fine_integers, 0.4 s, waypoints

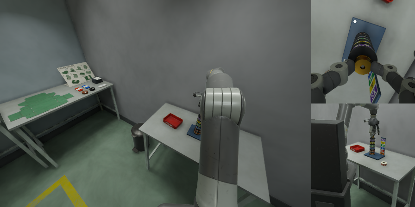R 653 -164 1032, 1 -1 -100, 96 -29 1, 24, tips 0 -25 175, 30 96 176, 0 22 177, -30 94 176. Base. Camera 28 160 1543, 82 4 -57, 4 -100 0
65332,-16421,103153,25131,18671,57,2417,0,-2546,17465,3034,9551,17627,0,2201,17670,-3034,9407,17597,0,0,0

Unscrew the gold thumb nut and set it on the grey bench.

65293,-16428,103114,15327,27376,158,961,0,123,16287,3034,9521,17645,0,-1886,15572,-3034,9413,17590,-3,0,-1
